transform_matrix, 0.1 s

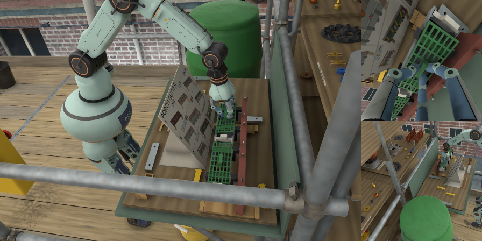R 572 -113 186, 15 -1 -99, 99 -2 15, 15, tips 0 -13 148, 14 10 147, -14 10 147. Base. Camera 622 -947 879, -21 73 -65, 98 18 -11
matrix: 0.019 0.989 0.149 0.572 1.000 -0.018 -0.008 -0.113 -0.005 0.149 -0.989 0.186; gripper: 0.015; thumb: 0.000 -0.013 0.148; index: 0.014 0.010 0.147; middle: -0.014 0.010 0.147
base: 0.000 0.000 0.000

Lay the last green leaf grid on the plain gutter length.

matrix: 0.019 0.992 0.127 0.569 1.000 -0.018 -0.007 -0.114 -0.005 0.127 -0.992 0.184; gripper: 0.001; thumb: 0.000 0.001 0.141; index: 0.009 0.000 0.144; middle: -0.009 0.001 0.144
